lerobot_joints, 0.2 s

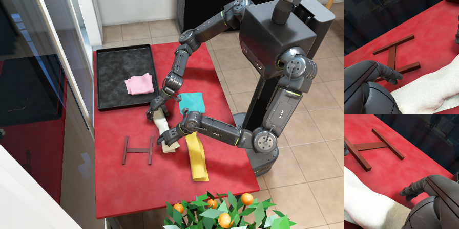R joints 46 24 -66 89 22 -65 68, 571 -38 27, 0 20 -98, 100 -5 -1, 80, tips 12 -7 104, 20 85 106, 5 86 105, -8 34 55, -18 33 50. L joints 35 28 -47 92 27 -62 46, 575 105 30, -1 -21 -98, -100 4 0, 81, tips 12 10 103, 20 -89 104, 6 -89 105, -8 -34 56, -18 -33 50. Torso joints 702. Base. Camera 823 743 1161, -23 -55 -81, -93 37 1
{"right_j1.pos": 46.0, "right_j2.pos": 23.8, "right_j3.pos": -65.5, "right_j4.pos": 89.2, "right_j5.pos": 22.2, "right_j6.pos": -65.0, "right_j7.pos": 68.4, "right_grip.pos": 99, "right_thumb_x.pos": 12.3, "right_thumb_y.pos": -6.9, "right_thumb_z.pos": 104.3, "right_index_x.pos": 19.6, "right_index_y.pos": 85.1, "right_index_z.pos": 105.6, "right_middle_x.pos": 5.2, "right_middle_y.pos": 85.8, "right_middle_z.pos": 105.4, "right_ring_x.pos": -8.3, "right_ring_y.pos": 34.1, "right_ring_z.pos": 55.4, "right_little_x.pos": -17.9, "right_little_y.pos": 32.7, "right_little_z.pos": 49.7, "left_j1.pos": 35.0, "left_j2.pos": 28.3, "left_j3.pos": -46.9, "left_j4.pos": 92.0, "left_j5.pos": 27.1, "left_j6.pos": -62.4, "left_j7.pos": 46.3, "left_grip.pos": 100, "left_thumb_x.pos": 12.4, "left_thumb_y.pos": 10.4, "left_thumb_z.pos": 103.2, "left_index_x.pos": 20.4, "left_index_y.pos": -88.9, "left_index_z.pos": 104.4, "left_middle_x.pos": 5.8, "left_middle_y.pos": -89.3, "left_middle_z.pos": 105.4, "left_ring_x.pos": -8.4, "left_ring_y.pos": -33.8, "left_ring_z.pos": 55.6, "left_little_x.pos": -17.6, "left_little_y.pos": -33.2, "left_little_z.pos": 49.9, "t1.pos": 701.9, "forward.pos": 0.0, "left.pos": 0.0, "turn_left.pos": 0.0}

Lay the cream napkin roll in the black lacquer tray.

{"right_j1.pos": 45.0, "right_j2.pos": 23.4, "right_j3.pos": -65.8, "right_j4.pos": 87.8, "right_j5.pos": 21.2, "right_j6.pos": -63.2, "right_j7.pos": 68.5, "right_grip.pos": 98, "right_thumb_x.pos": 12.3, "right_thumb_y.pos": -6.9, "right_thumb_z.pos": 104.5, "right_index_x.pos": 19.5, "right_index_y.pos": 85.1, "right_index_z.pos": 105.9, "right_middle_x.pos": 5.2, "right_middle_y.pos": 86.0, "right_middle_z.pos": 105.4, "right_ring_x.pos": -8.3, "right_ring_y.pos": 34.1, "right_ring_z.pos": 55.4, "right_little_x.pos": -17.7, "right_little_y.pos": 32.6, "right_little_z.pos": 49.7, "left_j1.pos": 34.2, "left_j2.pos": 27.8, "left_j3.pos": -47.2, "left_j4.pos": 90.5, "left_j5.pos": 26.3, "left_j6.pos": -60.6, "left_j7.pos": 46.1, "left_grip.pos": 100, "left_thumb_x.pos": 12.3, "left_thumb_y.pos": 10.4, "left_thumb_z.pos": 103.7, "left_index_x.pos": 20.3, "left_index_y.pos": -88.9, "left_index_z.pos": 104.5, "left_middle_x.pos": 5.7, "left_middle_y.pos": -89.5, "left_middle_z.pos": 105.4, "left_ring_x.pos": -8.5, "left_ring_y.pos": -34.0, "left_ring_z.pos": 54.7, "left_little_x.pos": -17.5, "left_little_y.pos": -33.0, "left_little_z.pos": 50.0, "t1.pos": 701.9, "forward.pos": 0.1, "left.pos": 0.1, "turn_left.pos": 0.0}
